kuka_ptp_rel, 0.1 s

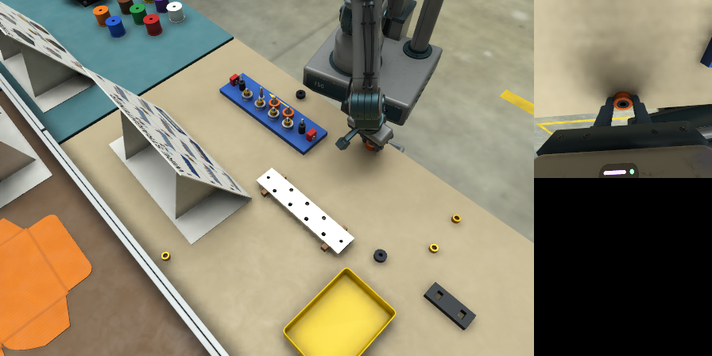R joints -8 25 19 130 8 41 35, 327 177 17, -34 9 -94, -27 -96 0, 33. Torso joints 505. Base. Camera 1035 323 883, -45 -32 -83, -53 85 -4

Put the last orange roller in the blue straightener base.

PTP_REL {A1 0.56, A2 -1.75, A3 0.19, A4 0.03, A5 0.31, A6 1.74, A7 -0.33}
GRIP(0.0)
